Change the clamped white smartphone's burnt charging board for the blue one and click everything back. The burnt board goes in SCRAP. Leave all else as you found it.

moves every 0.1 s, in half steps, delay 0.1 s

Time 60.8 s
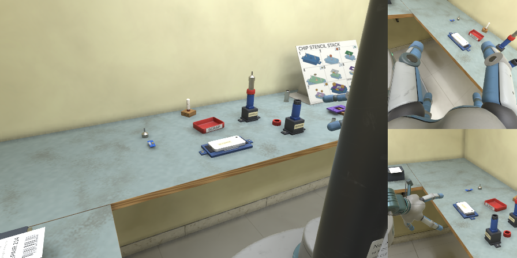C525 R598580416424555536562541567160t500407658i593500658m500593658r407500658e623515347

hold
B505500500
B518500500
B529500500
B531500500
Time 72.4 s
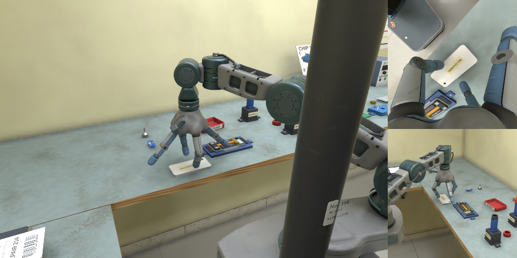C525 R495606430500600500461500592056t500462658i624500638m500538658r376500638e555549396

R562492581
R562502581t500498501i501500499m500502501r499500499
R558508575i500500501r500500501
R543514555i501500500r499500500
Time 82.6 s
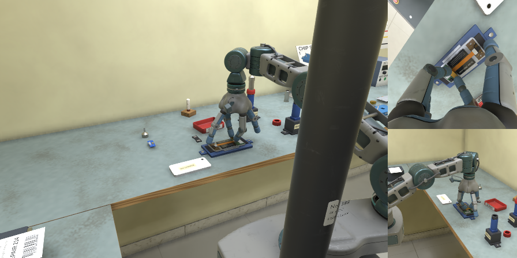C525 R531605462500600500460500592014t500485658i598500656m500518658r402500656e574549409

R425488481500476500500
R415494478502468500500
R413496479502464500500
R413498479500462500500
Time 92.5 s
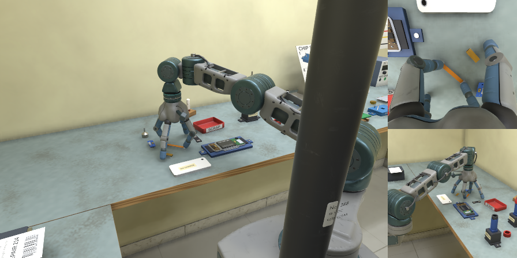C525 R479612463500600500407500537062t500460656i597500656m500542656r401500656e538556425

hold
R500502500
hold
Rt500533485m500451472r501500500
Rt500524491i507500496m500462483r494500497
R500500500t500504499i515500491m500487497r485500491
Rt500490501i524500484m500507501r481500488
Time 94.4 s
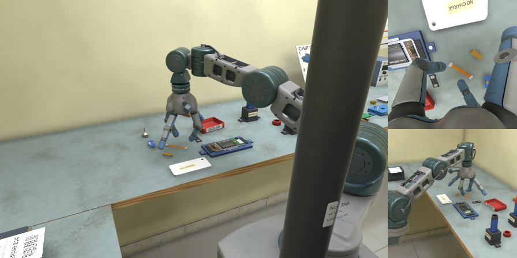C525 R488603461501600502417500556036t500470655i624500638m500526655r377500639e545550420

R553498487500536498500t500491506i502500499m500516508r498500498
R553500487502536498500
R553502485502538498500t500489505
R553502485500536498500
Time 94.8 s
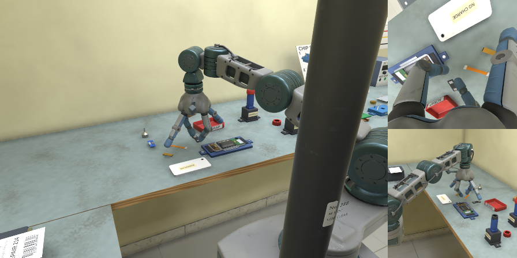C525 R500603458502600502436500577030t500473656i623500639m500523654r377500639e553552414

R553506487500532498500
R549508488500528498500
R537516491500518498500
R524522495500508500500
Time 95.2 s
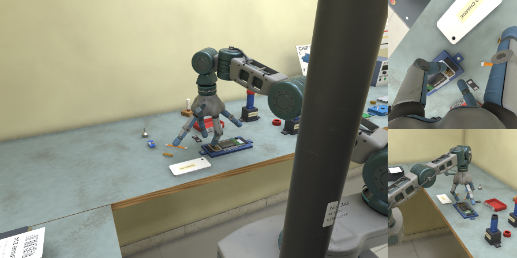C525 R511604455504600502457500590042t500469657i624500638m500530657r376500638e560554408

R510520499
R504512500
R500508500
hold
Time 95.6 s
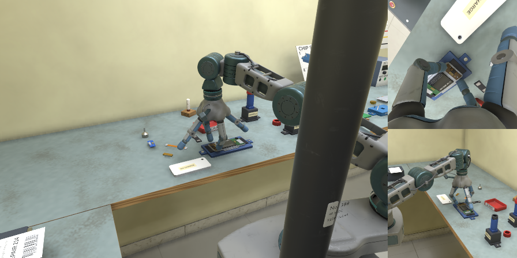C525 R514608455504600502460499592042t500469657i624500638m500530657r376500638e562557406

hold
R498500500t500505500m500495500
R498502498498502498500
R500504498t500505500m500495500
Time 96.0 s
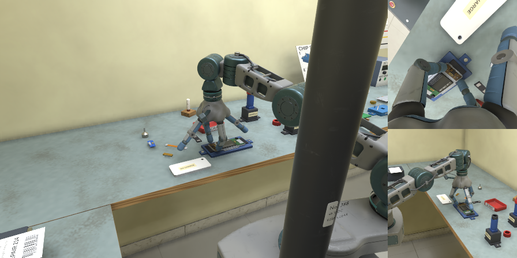C525 R514608455504600502460500592038t500471657i624500638m500529658r376500638e561557406

R500504500500500500500t500505500m500495500
Rt500505500m500495500
Rt500505500m500495500
Rt500501499m500499499
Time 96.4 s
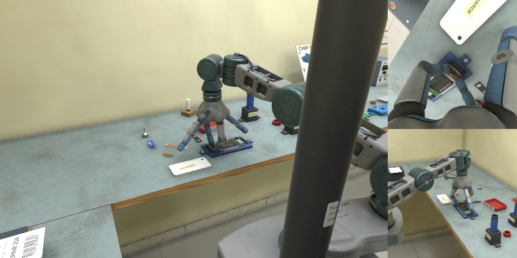C525 R514608455504600502461500592029t500476658i624500638m500524658r376500638e561557406

R500504500t500505497i499500501m500492496r502500502
Rt500509495i495500504m500486493r507500506
Rt500511495i493500506m500483492
Rt500511495i493500506m500483492r507500506
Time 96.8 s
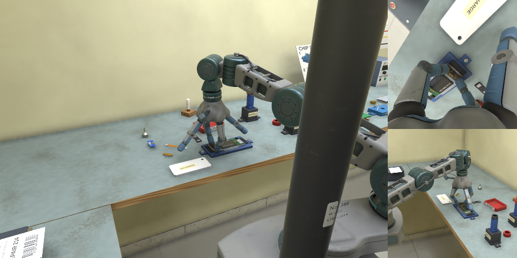C525 R514609454504600502461500592028t500477657i621500641m500524657r379500641e561557406

Ri493500505r507500505
Ri493500505r507500505
Ri493500505r507500505
Ri493500505r507500505
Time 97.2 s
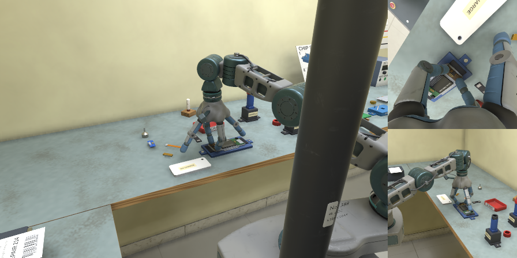C525 R514609455504600502461500592028t500477657i613500647m500524657r388500647e561557406

R500496500i493500505r507500505
R500488500i493500504r506500504
R499476506500502500500
R500468516500506500500r500500499
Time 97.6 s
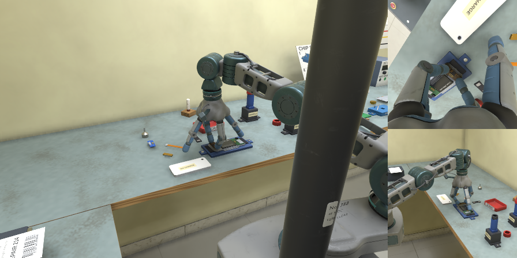C525 R514607455504600502461500592028t500477657i605500652m500524657r395500653e561556406

R498468534500514500500i496500502r499500499
R498474549500524500500i495500502r501500500
R495482559500532502500r505500502
R497488561500536502500
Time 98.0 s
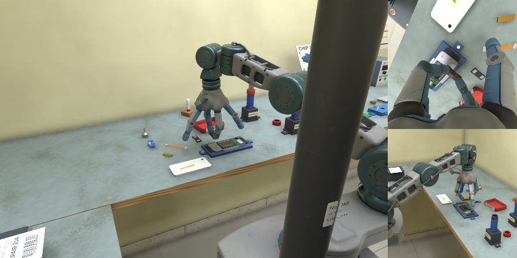C525 R513601463504600501473501596028t500477657i600500655m500524657r395500652e560551412

R497492561500536502500i498500501r505500503
R497496561500536502500r504500502e482516547
R495498561502536502500
R495500561502536502500
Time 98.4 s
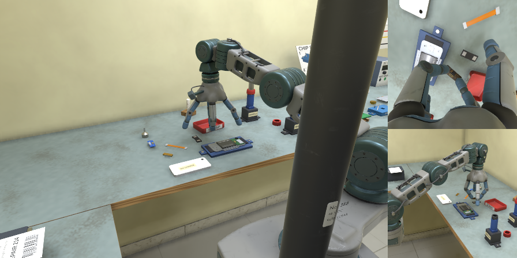C525 R513599476503600499500501600028t500477657i598500656m500524657r401500655e557551422

R497500561502536502500
R497502559502536502500
R497502559502536502500
R497504561502534502500
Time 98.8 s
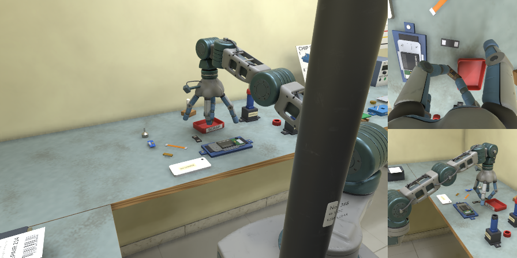C525 R512599489501600499527501596028t500477657i597500656m500524657r403500656e552553432

R497506559502528502500
R496510553502522502500
R498512536502512500500
R499514522
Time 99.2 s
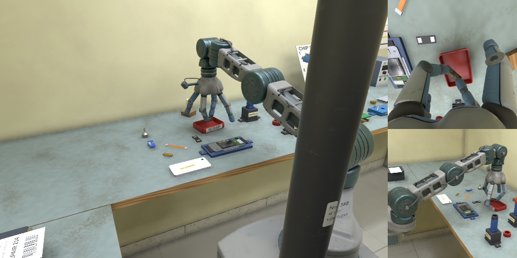C525 R511601500500600499545501589028t500477657i597500656m500524657r403500656e548555440

R501510510500500500500
R500508504
hold
R500502500502500500500
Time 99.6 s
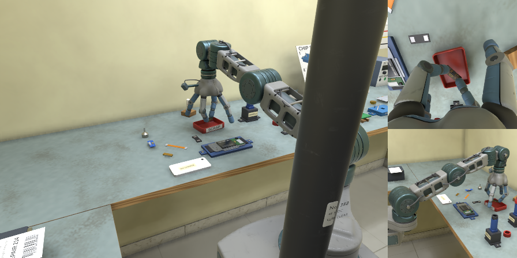C525 R511603502500600499546501589028t500477657i597500656m500524657r403500656e547556443

Re502510502
hold
hold
R500506500
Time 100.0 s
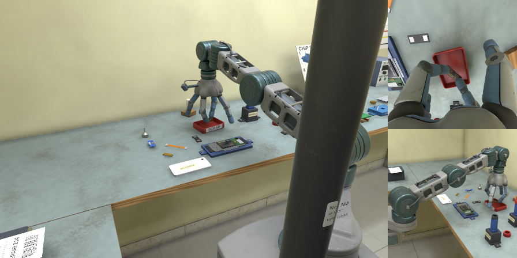C525 R511604502500600500546500589028t500477657i597500656m500524657r403500656e547557443

R500514502
R498520502
R498524500
R500524500
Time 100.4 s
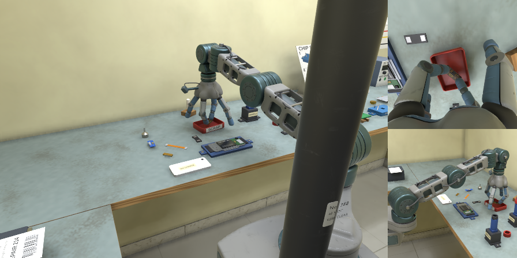C525 R511607503500600500546500589028t500477657i597500656m500524657r403500656e547558443

R500520500
R500514500
R500510500
R500506500
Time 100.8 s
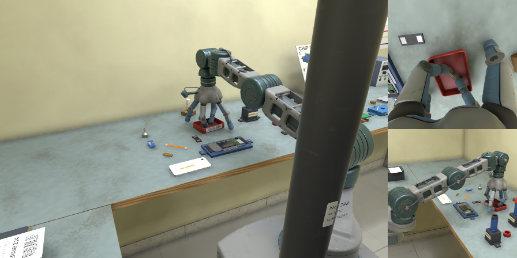C525 R511611503500600500546500589028t500477657i597500656m500524657r403500656e548560442

R500504500
hold
hold
R500500500t500509496i502500499m500485493r497500499
R500498500t500503498i513500493m500493496r487500493
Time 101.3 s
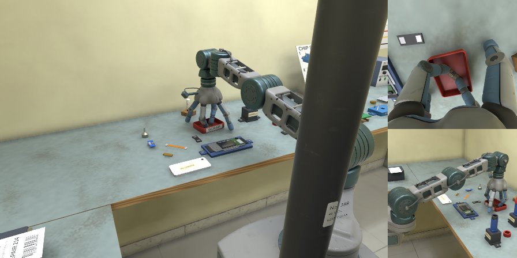C525 R511611503500600500546500589028t500477657i597500656m500524657r403500656e548560442

Rt500496500i519500489m500503499r481500489
Rt500493500i522500485m500507500r482500488
Rt500493501i514500490m500508501r486500490
Ri510500492r491500493
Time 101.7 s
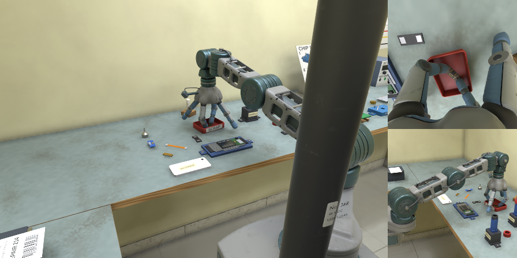C525 R511611503500600500546500589036t500472657i617500644m500527657r385500646e548560442

Rm500502501r494500494
R500498500t500494500i503500497m500507500r495500496
R500488500t500494500
R500476500
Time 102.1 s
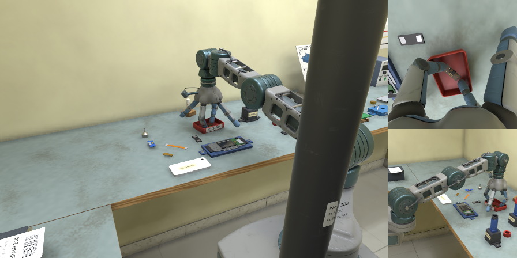C525 R511610503500600500546500589047t500466658i623500639m500533658r377500639e548560442

R498466498
R491462493500496500500
R465468476500490500500
R441476459498482500500e464490484
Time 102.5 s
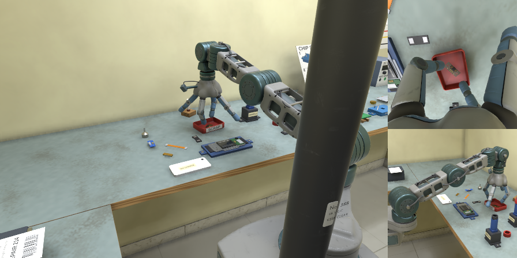C525 R510603502500600500544500590055t500463658i624500638m500537657r376500638e546557442

R427486451500472500500e461500481
R428492453500464500500
R432494452500462500500
R428498453500462500500
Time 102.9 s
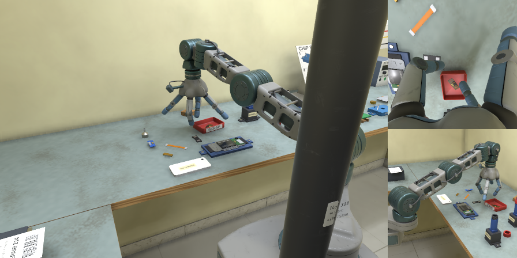C525 R495600492500600500524500597055t500463658i624500638m500537657r376500638e539556438

R428500453500462500500
R430500452500462500500e456508483
R430500452500462500500
R430502452500462500500
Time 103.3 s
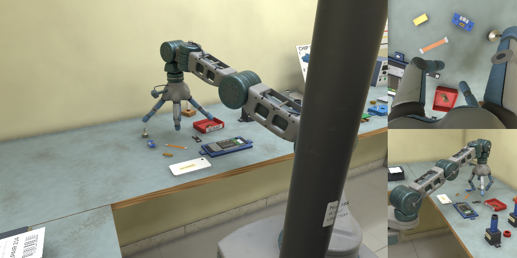C525 R479600481500600500495500600055t500463658i624500638m500537657r376500638e530556434

R430504452498462500500
R432506454498464500500
R436508458500474500500
R445510464500482500500e464510484
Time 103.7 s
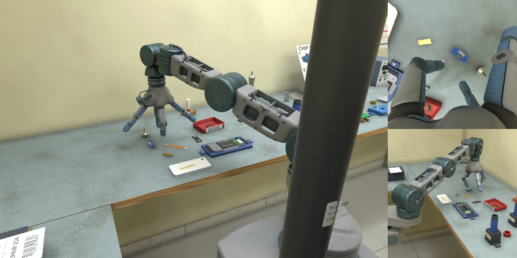C525 R464601472500600499469501595055t500463658i624500638m500537657r376500638e520556430

R463514474e474514489
R480516486500498500500
R494510497
R498508500
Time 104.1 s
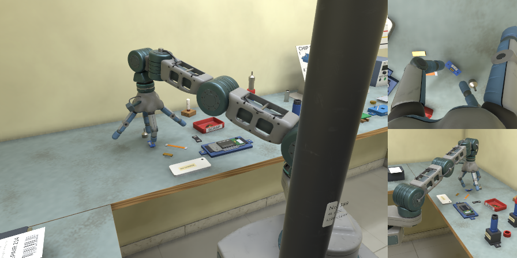C525 R457604467501600500463501593055t500463658i624500638m500537657r376500638e515557428

hold
hold
hold
R500500498t500501500m500499500
R500508498500498502500t500505500m500496500
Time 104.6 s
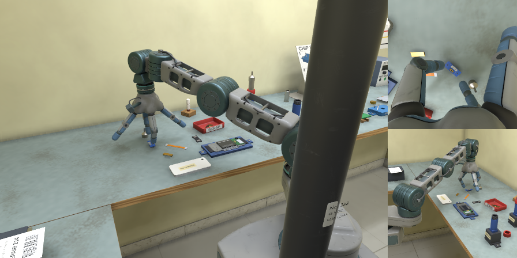C525 R457605467501600500463501593055t500463658i624500638m500537657r376500638e515558428

R500516498
R498520500t500505500m500496500
R498518500t500505500m500496500
R500514500t500505500m500496500
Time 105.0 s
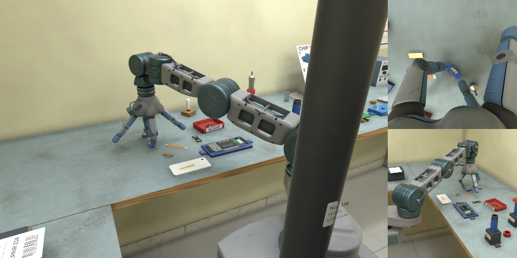C525 R457608467500600500463500593046t500468658i624500638m500533657r376500638e515559427

R500510500t500505500m500496500
R500508500t500505500m500496500
Rt500505500m500496500
Rt500505500m500496500
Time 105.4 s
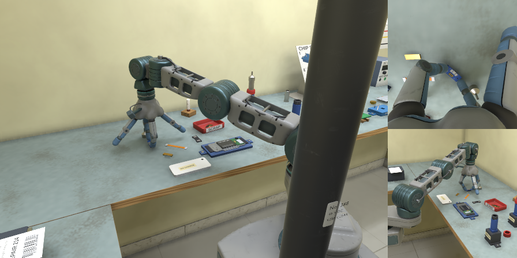C525 R457610467500600500463500593036t500474658i624500638m500529657r376500638e515560427

Rt500505500m500495500
Rt500500499m500496500
Rt500501500m500500501
Rt500505498i499500501m500494497r501500501
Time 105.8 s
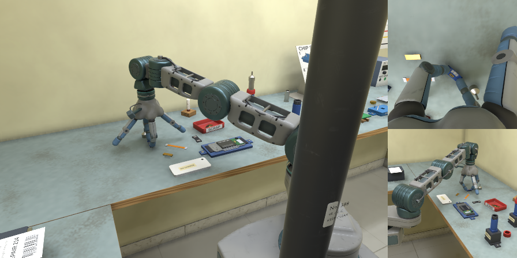C525 R457610467500600500463500593028t500478658i624500638m500526658r376500638e515560427

Rt500509496i496500503m500488494r504500504
Rt500512494i493500506m500483492r507500506
Rr507500506
Ri493500505r507500506
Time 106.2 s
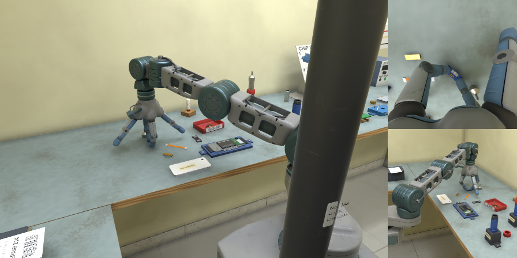C525 R457610467500600500463500593028t500479657i620500641m500526657r379500641e515560427

Rt500511495i493500505r507500505
Ri493500505r507500505
Ri493500505r506500504
R504490500i493500505r507500505
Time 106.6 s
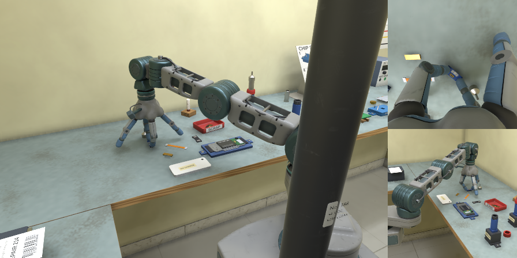C525 R457610467500600500463500593028t500479657i613500647m500526657r388500648e515560427

R508474499i493500504r507500504e506494499
R535466492i493500504r505500503
R567468486502498498500r501500500
R594474480i494500503r502500501
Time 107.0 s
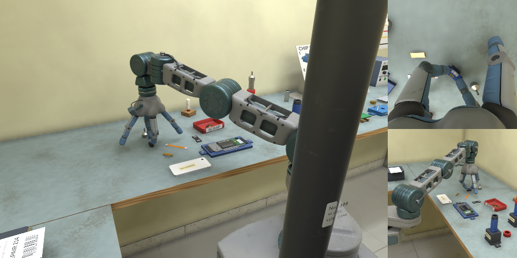C525 R460606466500600500462500593028t500479657i604500652m500526657r395500653e518559427

R604484477r503500501e593490470
R608494475500500498500r504500502e592496460
R610498474500498496500i497500501r504500502e588494459
R608500475500498496500r504500502e585492453
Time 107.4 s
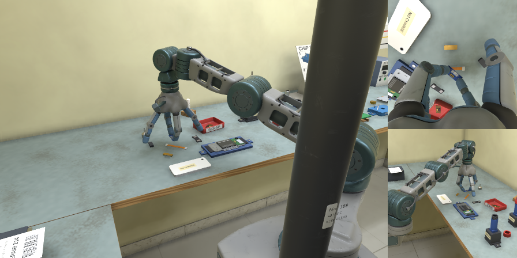C525 R481603461501600501462499592028t500479657i599500655m500526657r398500654e537556420

R608502475500498496500e580492450
R604504477e570498449
R594508478e560494450
R567512484500500498500e544500462
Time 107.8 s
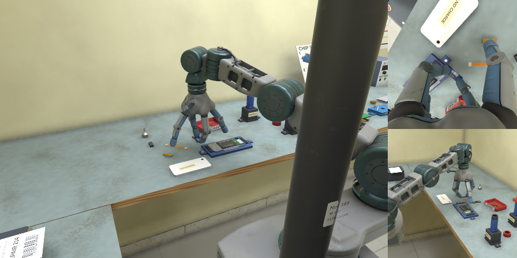C525 R504603456503600502461499592028t500479657i597500656m500526657r401500655e555556410

R539514491e524504481
R518516498498500498500e509506493
R506512499
hold
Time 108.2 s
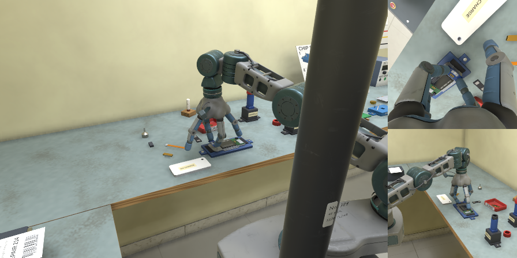C525 R514606454504600502460499592028t500479657i597500656m500526657r402500656e561557404

R500502500
hold
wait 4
R500502500
R500504502
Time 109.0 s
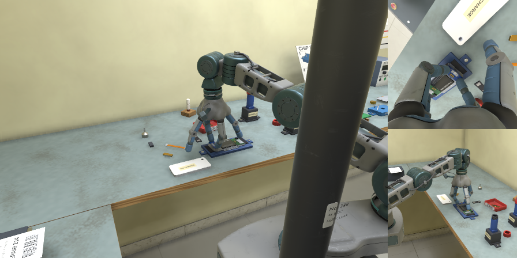C525 R514606454504600502460500592028t500479657i597500656m500526657r402500656e561557404

R500506502
R500508502
R500506500
R500506500
